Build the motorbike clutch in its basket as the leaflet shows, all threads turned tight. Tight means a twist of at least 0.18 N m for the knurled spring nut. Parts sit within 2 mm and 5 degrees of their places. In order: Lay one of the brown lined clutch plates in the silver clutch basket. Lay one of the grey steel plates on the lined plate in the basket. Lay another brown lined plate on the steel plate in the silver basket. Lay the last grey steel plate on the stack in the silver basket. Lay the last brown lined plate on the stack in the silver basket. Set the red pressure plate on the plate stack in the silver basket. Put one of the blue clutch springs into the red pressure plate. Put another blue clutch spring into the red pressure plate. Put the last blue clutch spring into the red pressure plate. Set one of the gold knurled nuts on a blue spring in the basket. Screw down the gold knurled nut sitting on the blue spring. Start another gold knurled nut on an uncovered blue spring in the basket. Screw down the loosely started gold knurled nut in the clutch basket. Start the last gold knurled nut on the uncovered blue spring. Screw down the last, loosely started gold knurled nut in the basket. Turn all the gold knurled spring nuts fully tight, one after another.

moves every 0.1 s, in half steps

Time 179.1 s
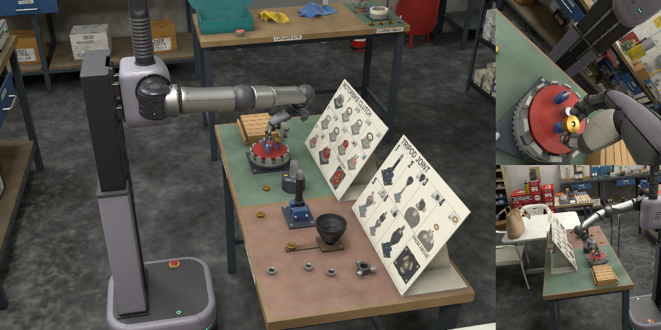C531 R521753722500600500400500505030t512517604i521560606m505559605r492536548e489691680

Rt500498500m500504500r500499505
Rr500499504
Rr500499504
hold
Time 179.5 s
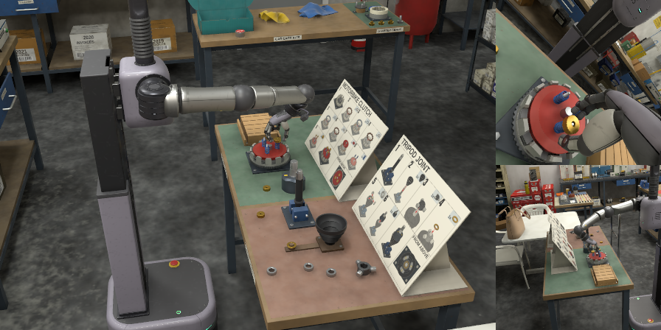C531 R521753722500600500400500505036t512515604i520563606m505563605r492534554e489691680

R498498501500488500500
R498500501500448500500
R498500501500408500500
R497498503500380500500
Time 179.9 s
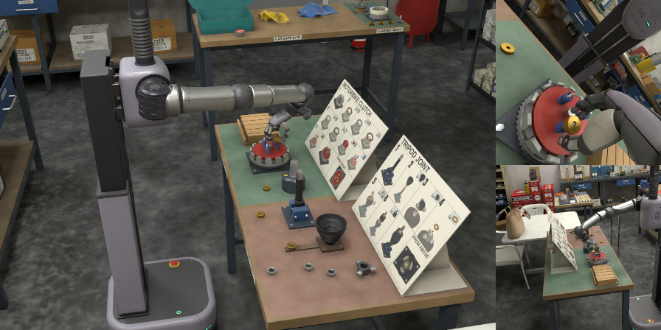C531 R521753721500600500402500482036t512515604i520563606m505563605r492534555e486693686

R497496503498368501500i500500499
R496496501498362501500
R497496499498360501500
R497498499500360500500
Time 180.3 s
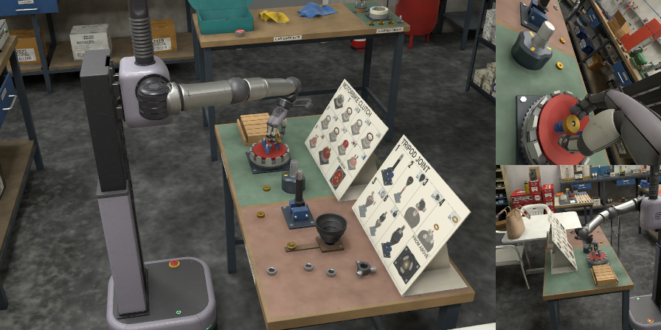C531 R521753722500600500441500420036t512515604i520563605m505563605r492534555e484689691

R497498499500362500500
R498498501500362500500
R496498499500362500500
R496498499500362500500
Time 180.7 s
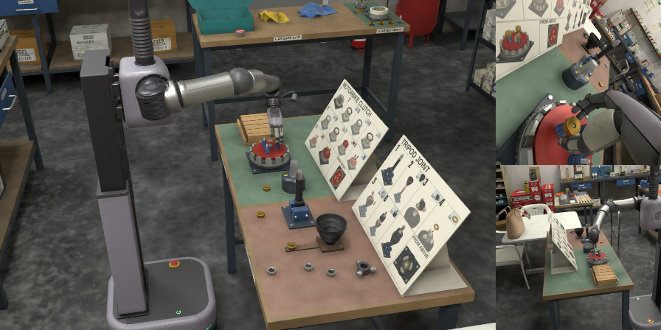C531 R521753722501600500505500400036t512515604i520563605m505563605r492534555e487678684

R496498499498362501500
R494498500498362501500
R494498500498362501500
R494498502501362502500
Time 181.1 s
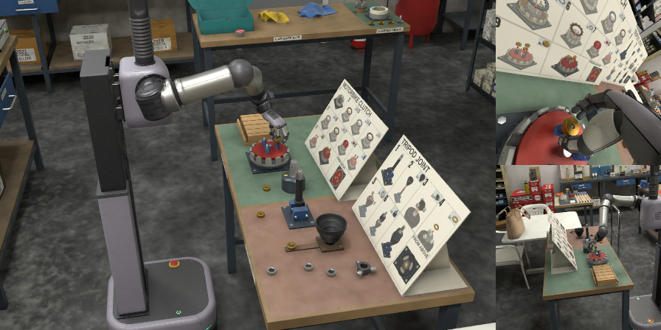C531 R521753722501600500580500440036t512515604i520563605m505563605r492534555e488667674

R494498502501362502500
R494500502500362500500
R494500500500362500500
R494498500500362500500
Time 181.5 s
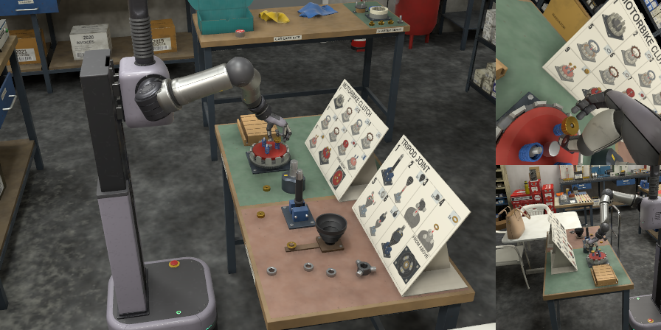C531 R521753722500600500600500503036t512515604i520563605m505563605r492534555e488661661

R496498499500362500500
R496500501500360500500
R499500503502360499500
R499496504502362499500
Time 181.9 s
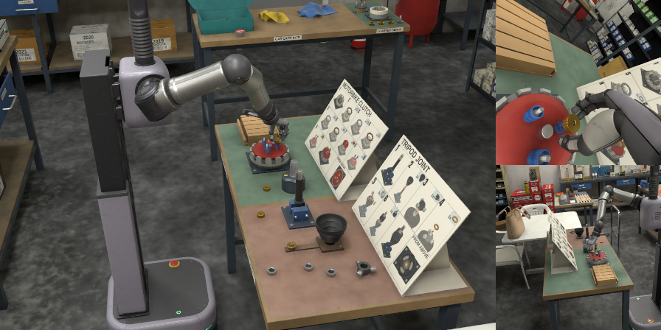C531 R521753722500600499561501579036t512515604i520563605m505563605r492534555e486655657

R499492503502362499500
R496492501500362500500
R495496497499362503500e509544565
R494498496499362503500
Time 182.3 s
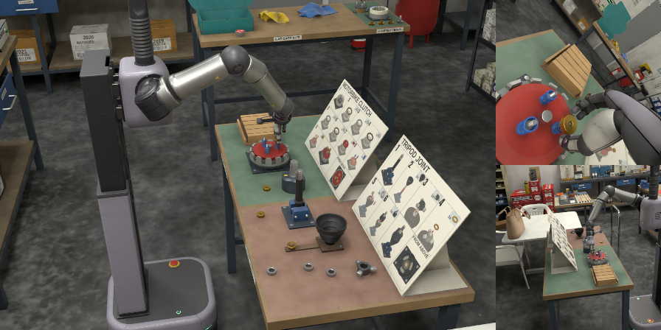C531 R521753722501600500488500599036t512515604i520563605m505563605r492534555e485655669

R495500497499362503500
R493498498499362503500
R496498499498362501500
R496498499498362501500
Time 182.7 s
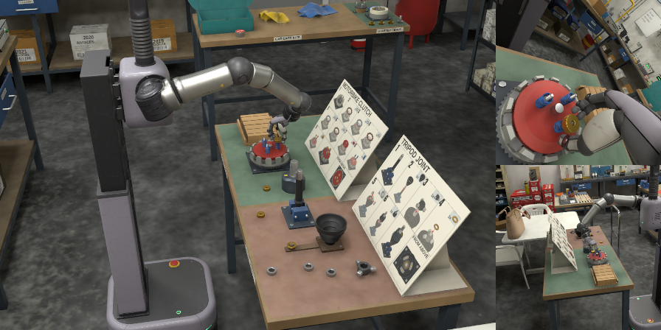C531 R521753722501600500421500562036t512515604i520563605m505563605r492534555e488669679

R496498499498376501500
R496496499498414501500
hold
hold
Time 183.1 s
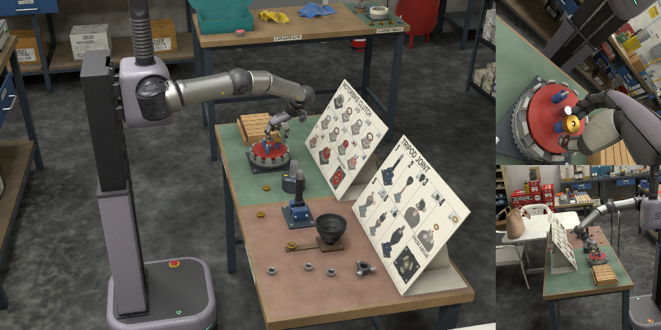C531 R521753722500600500401500513036t512515604i520563605m505563605r492534555e486681687

R498498501500496500500
hold
hold
R498498501t500502500i500499500m500498500
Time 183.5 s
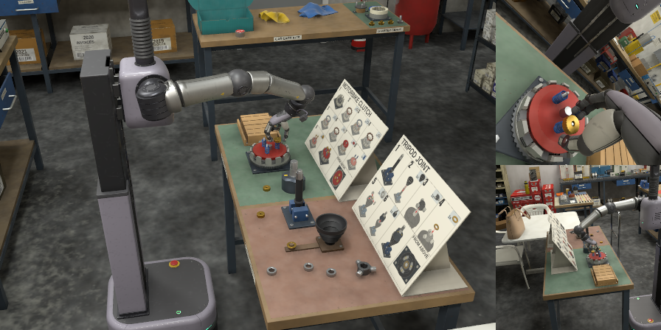C531 R521753722500600500400500509036t512515604i520563605m505563605r492534555e486682688

Rt500505500i500496500m500495500
hold
Rt500505500i500496500m500495500
Rt500504500i500496500m500495500
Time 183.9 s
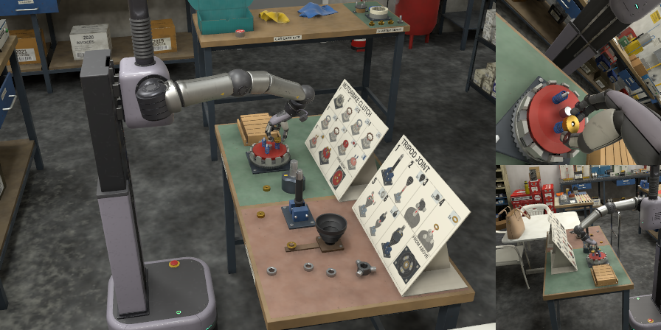C531 R521753722500600500400500509026t512520604i520559605m505558605r492534555e486681688

Rt500504500i500496500m500495500
Rt500504500i500496500m500495500
Rt500499500i500496500m501500500
Ri500496501
Rt501507498i499499499m500496498
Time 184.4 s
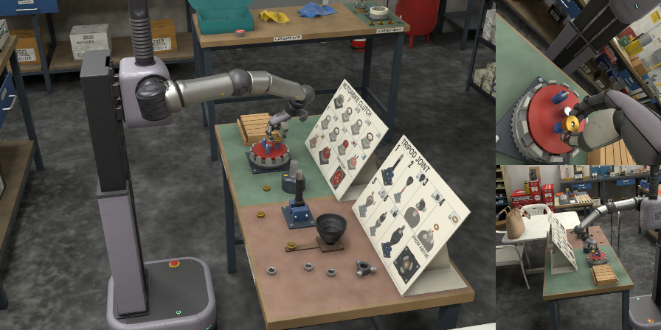C531 R520753722500600500400500509022t512521605i520555606m506556606r492534555e486681688

Rt501516496i499495498m499491497r500500498
Rt502519494i499493497m499490496
Rt502517495r500500497
R498498501500532500500
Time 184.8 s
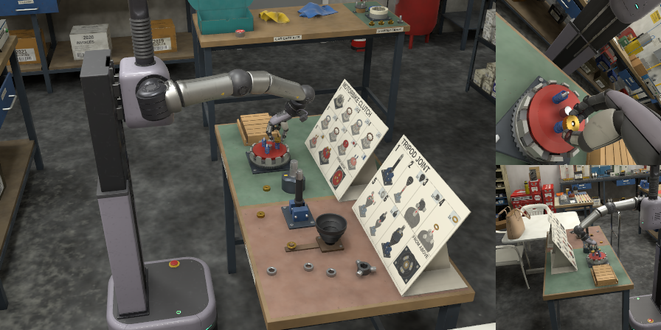C531 R521753722500600500400500510018t512524604i520555605m505554605r492534553e486681688

R498500501500578500500i499492498r500500498e511442463
R497498499500618500500t502517495m500491497r500500498
R497498499500638500500i498492498r500500498
R498498501500646500500t502518494m500490496r500500498
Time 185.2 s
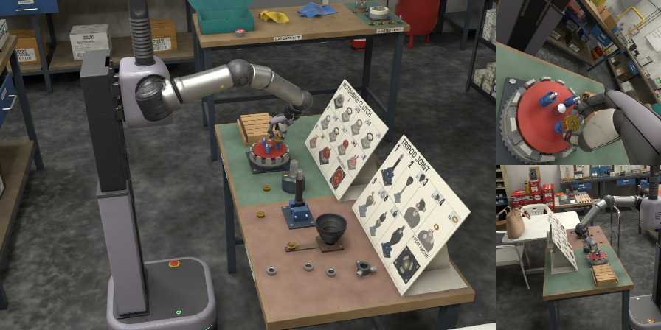C531 R521753722500600500425500566018t512524604i520554605m505554605r492534550e487670680

R498498501500648500500t503521493i498491497m499489496r500500498e486402433
R498498501500648500500t503523492i498489497m499488495r500501498
R498498501500648500500
R500498500500646500500r500501499
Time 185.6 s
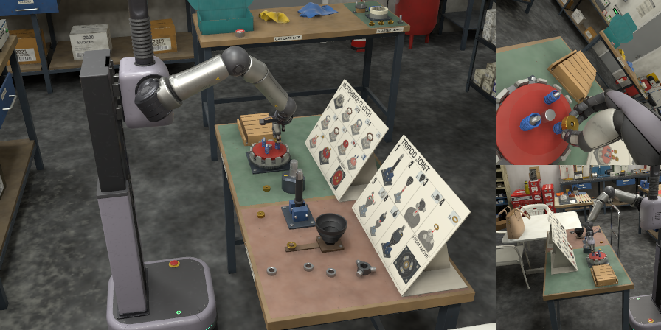C531 R521753722500600500498500600018t513523604i519554605m505552605r492535548e485655670

R500500500500644500500t502524491r500501499
R498502501498640501500
R497500499498640501500
R497498499498640501500
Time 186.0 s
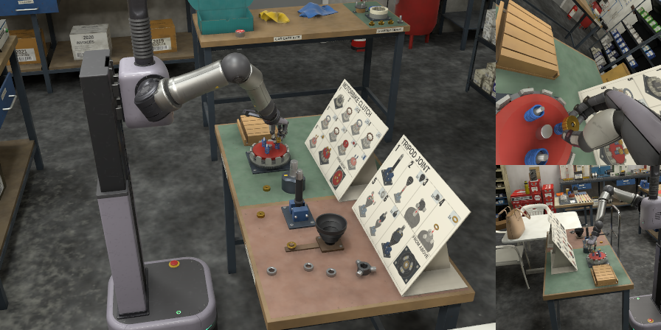C531 R520753722499600500570500571017t512524604i519554605m504553605r492536547e486656656

R499498498500642500500e520554504
R500498500499646498500
R500498500499646498500
R500500500499648498500
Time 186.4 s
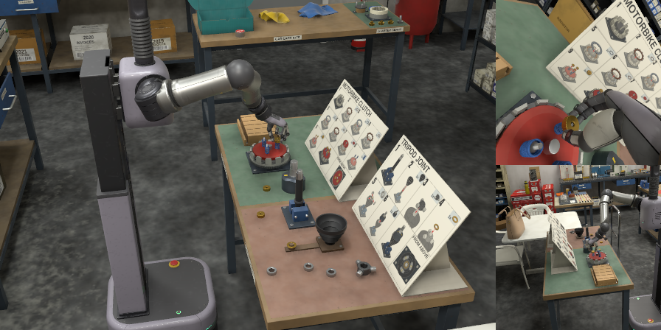C531 R520753722499600500600501508017t512524604i519554605m504553605r492536547e489663660

R500500500499648498500
R500498500497648499500
R500498500497648499500
R500500500498648501500
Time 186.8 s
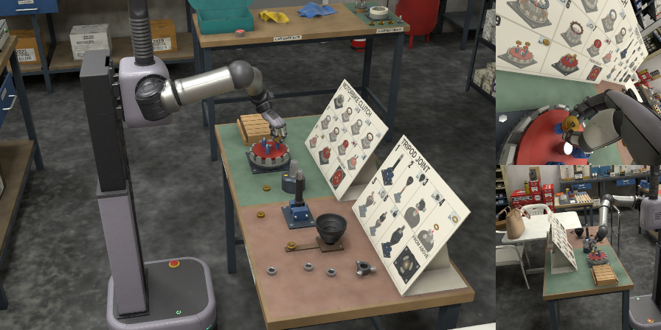C531 R521753722500600500566500425018t511523604i519553605m505553605r492536547e489669675

R500500500500648500500
R500498500500646500500
R498498501500646500500
R497500499498646501500
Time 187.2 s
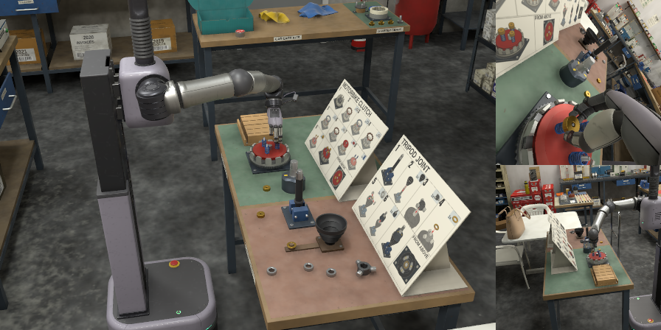C531 R521753722500600501489501401017t509524604i519553605m505554605r492536547e487680685

R497500499500648500500
R497498499500648500500
R498498501500648500500
R498498501498632501500t508523492i499491497r500501499
